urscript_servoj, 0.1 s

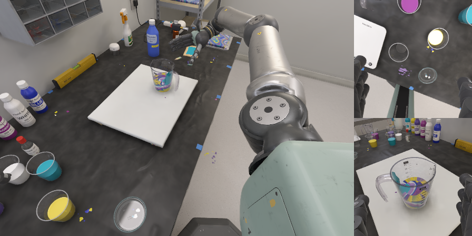R joints 57 107 -93 40 -33 101 126, 242 -788 202, 75 53 -40, 58 -81 1, 126, tips 0 -75 145, 23 74 147, 0 74 147, -23 74 147. L joints 138 -13 -128 61 -74 65 -114, 558 -57 324, 0 0 -100, 0 -100 0, 126, tips 0 76 145, 23 -74 147, 0 -74 147, -23 -74 147. Torso joints 647. Camera 274 -22 627, -3 -65 -76, -100 -2 5
servoj([0.9869, 1.8666, -1.6201, 0.6932, -0.5803, 1.7664, 2.1950]) # right
rq_move(0) # right
set_thumb([0.000, -0.075, 0.145]) # right
set_index([0.023, 0.074, 0.147]) # right
set_middle([0.000, 0.074, 0.147]) # right
set_ring([-0.023, 0.074, 0.147]) # right
servoj([2.4159, -0.2326, -2.2407, 1.0584, -1.2858, 1.1267, -1.9836]) # left
rq_move(0) # left
set_thumb([0.000, 0.076, 0.145]) # left
set_index([0.023, -0.074, 0.147]) # left
set_middle([0.000, -0.074, 0.147]) # left
set_ring([-0.023, -0.074, 0.147]) # left
set_torso([0.647])

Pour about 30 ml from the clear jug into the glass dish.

servoj([1.0173, 1.8510, -1.6584, 0.6863, -0.5938, 1.7565, 2.1690]) # right
servoj([2.4163, -0.2309, -2.2391, 1.0606, -1.2863, 1.1249, -1.9830]) # left
